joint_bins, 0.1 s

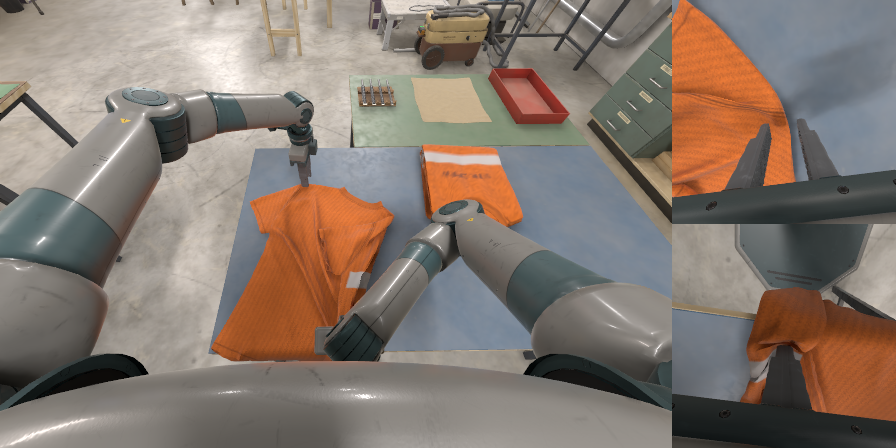R joints 54 7 -117 141 35 -109 135, 233 -24 824, 21 0 -98, -1 100 0, 0. L joints 82 13 -109 60 93 -68 -50, 730 103 846, 0 0 -100, 99 -13 0, 37. Torso joints 789. Base. Head 0 57. Camera 126 0 1501, 54 0 -84, 0 -100 0

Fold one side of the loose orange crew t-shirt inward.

128 128 128 128 128 128 128 1 126 128 128 127 127 129 128 73 128 128 128 128 128 128
